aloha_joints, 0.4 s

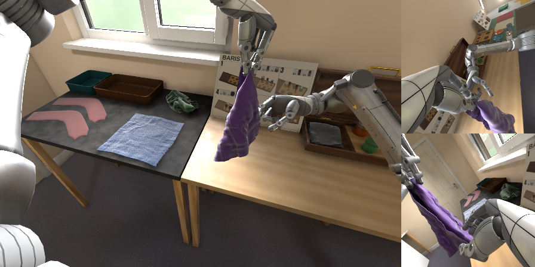R joints 56 36 -27 84 126 -81 18, 591 -34 219, -80 49 -34, 52 86 0, 28, tips 15 29 134, 26 73 136, 6 73 135, -11 43 72. L joints 105 61 -71 96 -70 66 -168, 555 39 386, -4 -3 -100, -64 77 0, 0, tips 18 -46 135, 28 -53 135, 4 -52 136, -11 -46 60. Torso joints 642. Base. Head 17 41. Camera 137 25 548, 71 22 -66, 29 -96 0
[1.831, 1.057, -1.235, 1.668, -1.228, 1.154, -2.930, 0.00, 0.018, -0.046, 0.135, 0.028, -0.053, 0.135, 0.004, -0.052, 0.136, -0.011, -0.046, 0.060, 0.978, 0.624, -0.479, 1.463, 2.201, -1.419, 0.317, 0.27, 0.015, 0.029, 0.134, 0.026, 0.073, 0.136, 0.006, 0.073, 0.135, -0.011, 0.043, 0.072, 0.642, 0.000, 0.000, 0.000, 0.299, 0.722]

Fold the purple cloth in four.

[1.831, 1.057, -1.234, 1.667, -1.227, 1.155, -2.931, 0.00, 0.021, -0.072, 0.124, 0.022, -0.040, 0.130, 0.005, -0.040, 0.129, -0.011, -0.046, 0.060, 0.939, 0.628, -0.491, 1.553, 2.184, -1.364, 0.348, 0.26, 0.015, 0.029, 0.134, 0.025, 0.073, 0.135, 0.007, 0.072, 0.135, -0.011, 0.043, 0.072, 0.642, 0.000, 0.000, 0.000, 0.298, 0.722]
